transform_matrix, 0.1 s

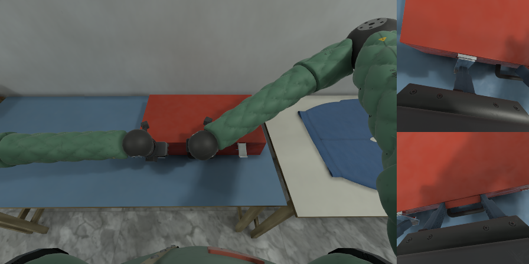R 552 -12 101, 58 0 -82, 0 -100 0, 80. L 531 158 75, 42 -12 -90, -6 -99 11, 0. Base. Head 0 50. Camera 138 2 686, 64 0 -77, 0 -100 0
right matrix: 0.816 0.000 0.578 0.552 -0.002 -1.000 0.003 -0.012 0.578 -0.003 -0.816 0.101; gripper: 0.080
left matrix: 0.906 -0.059 0.419 0.531 -0.007 -0.992 -0.123 0.158 0.423 0.109 -0.899 0.075; gripper: 0.000
base: 0.000 0.000 0.000
head: -0.001 0.871

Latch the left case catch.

right matrix: 0.821 0.000 0.571 0.552 0.000 -1.000 -0.001 -0.012 0.571 0.001 -0.821 0.097; gripper: 0.072
left matrix: 0.906 -0.059 0.419 0.532 -0.005 -0.992 -0.128 0.158 0.423 0.114 -0.899 0.074
